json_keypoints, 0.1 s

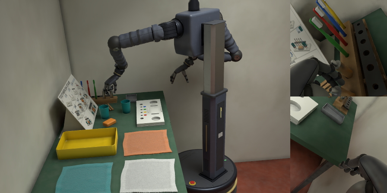R 249 -60 84, 0 0 -100, 71 70 0, 96, tips 15 -12 123, 21 106 124, 4 106 125, -13 107 122, -28 104 102. L 506 399 78, 0 0 -100, -33 -94 0, 33, tips 15 -22 124, 23 -69 126, 6 -71 125, -10 -41 66, -21 -39 60. Base. Camera -1300 1572 906, 71 -59 -38, -66 -75 -7
{"right": {"points": [249.3, -59.7, 203.6, 208.1, -100.7, 83.6, 290.4, -18.9, 83.5], "thumb": [15.0, -12.0, 123.1], "index": [21.1, 105.7, 124.2], "middle": [4.0, 106.3, 125.3], "ring": [-12.5, 106.7, 121.6], "little": [-28.1, 104.4, 102.2]}, "left": {"points": [505.7, 399.0, 198.3, 497.0, 373.8, 78.3, 514.3, 423.8, 78.3], "thumb": [15.2, -22.1, 124.3], "index": [23.4, -69.2, 125.7], "middle": [6.0, -70.9, 125.3], "ring": [-10.0, -40.6, 66.3], "little": [-20.7, -39.2, 59.6]}, "base": [0.0, 0.0, 0.000]}

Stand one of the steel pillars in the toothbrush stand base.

{"right": {"points": [249.2, -59.8, 203.6, 208.0, -100.7, 83.6, 290.3, -18.9, 83.6]}, "left": {"points": [505.8, 399.0, 198.4, 498.4, 377.9, 78.4, 512.9, 419.8, 78.3], "thumb": [15.3, -26.1, 124.3], "index": [23.4, -63.2, 125.7], "middle": [6.0, -65.8, 125.3], "ring": [-10.1, -40.7, 66.3], "little": [-20.3, -39.1, 59.7]}}
